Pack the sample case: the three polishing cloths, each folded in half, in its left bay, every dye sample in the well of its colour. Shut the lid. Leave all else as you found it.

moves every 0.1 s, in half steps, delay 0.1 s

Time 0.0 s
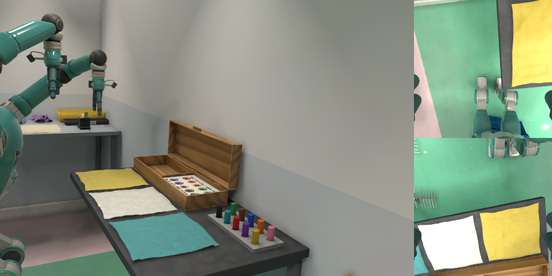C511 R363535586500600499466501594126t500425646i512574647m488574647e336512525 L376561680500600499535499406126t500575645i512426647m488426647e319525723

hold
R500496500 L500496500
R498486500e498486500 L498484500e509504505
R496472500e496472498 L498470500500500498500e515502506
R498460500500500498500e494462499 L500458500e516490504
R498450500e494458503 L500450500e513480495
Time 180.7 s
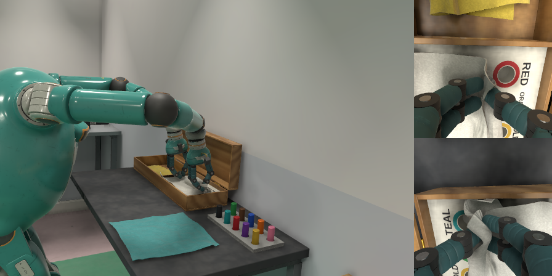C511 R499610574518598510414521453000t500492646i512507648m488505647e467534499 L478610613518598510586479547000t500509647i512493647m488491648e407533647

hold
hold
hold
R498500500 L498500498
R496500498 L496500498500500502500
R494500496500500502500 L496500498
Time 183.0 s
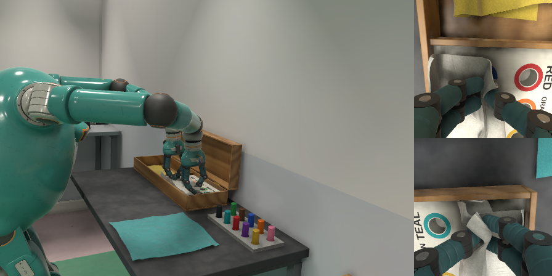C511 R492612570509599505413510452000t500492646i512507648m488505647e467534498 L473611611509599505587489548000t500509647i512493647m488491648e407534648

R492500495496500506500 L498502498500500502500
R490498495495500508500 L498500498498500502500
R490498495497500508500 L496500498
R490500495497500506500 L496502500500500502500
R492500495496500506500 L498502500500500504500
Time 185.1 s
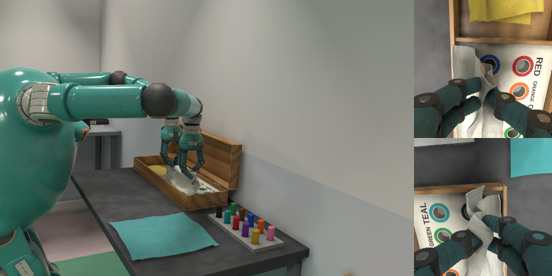C511 R489595568505600503412505452000t500492646i512507648m488505647e466524495 L469595609507600504587492549000t500509647i512493647m488491648e406523650

R492450495500500498500 L490454495
R490452495 L490452495
R489456493 L488454495
R487464491 L489460493
R483474489500500498500 L487470493
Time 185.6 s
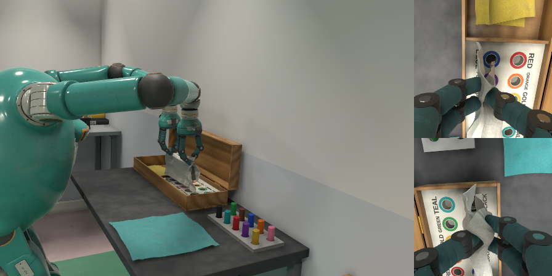C511 R486582566506600503412507452000t500492646i512507648m488505647e464519492 L466583607507600504587492549000t500509647i512493647m488491648e404516651

R477484488 L481480490
R473490486 L475488486
R471494484 L471494484
R471498484 L473496486
R477500486 L479498488
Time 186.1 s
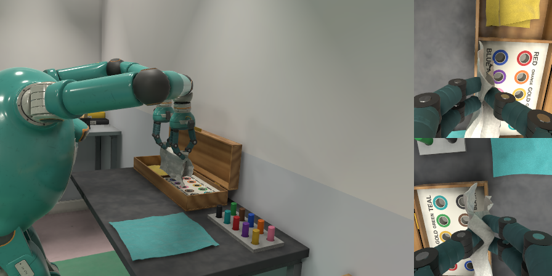C511 R480579562507600503413508452000t500492646i512507648m488505647e462517487 L460579604507600504587492549000t500509647i512493647m488491648e402513653

R485500491500500502500 L485500493
R492500495 L492500497
hold
L500500500
hold
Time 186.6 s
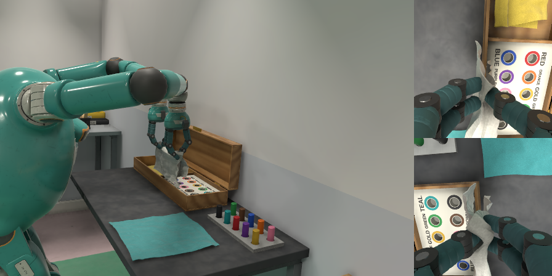C511 R477579561506600503412507452000t500492646i512507648m488505647e461517485 L458578602507600503587492549000t500509647i512493647m488491648e402512653

hold
hold
hold
hold
hold
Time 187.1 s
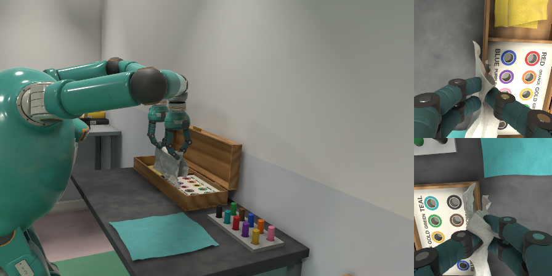C511 R477579561506600503412507452000t500492646i512507648m488505647e461517485 L458578602507600503587493549000t500509647i512493647m488491648e402512653

hold
hold
hold
hold
hold
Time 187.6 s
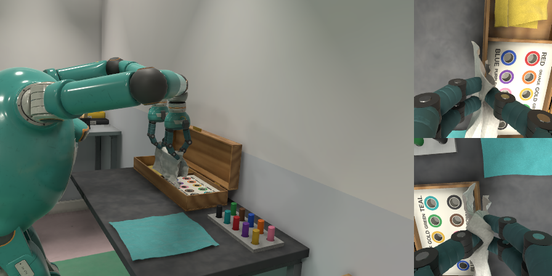C511 R477579561506600503412507452000t500492646i512507648m488505647e461517485 L458578602507600503587493549000t500509647i512493647m488491648e402512653

hold
hold
hold
hold
R502502502 L504502500
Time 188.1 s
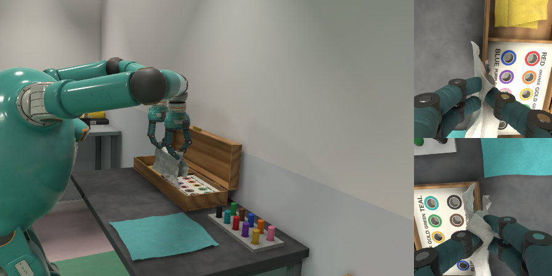C511 R477579561506600503412507452000t500492646i512507648m488505647e461517485 L458578602507600503587493549000t500509647i512493647m488491648e402512653

R504506502 L506504503
R504510502 L508506505
R504514504 L510508505
R504520504 L508514505
R502524502 L502520502
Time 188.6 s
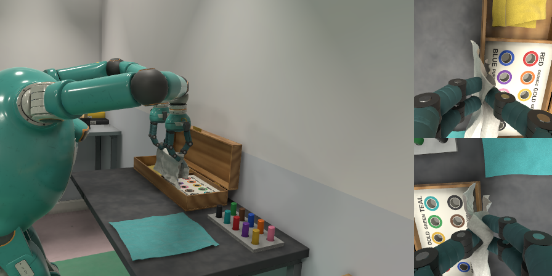C511 R477581562506600503413507452000t500492646i512507648m488505647e462519486 L459580603507600503587493549000t500509647i512493647m488491648e402514653

R502524500 L500524500
R502524500 L500524498
R502524502 L500526498
R504522504502500498500 L500526500
R509518507 L502524502
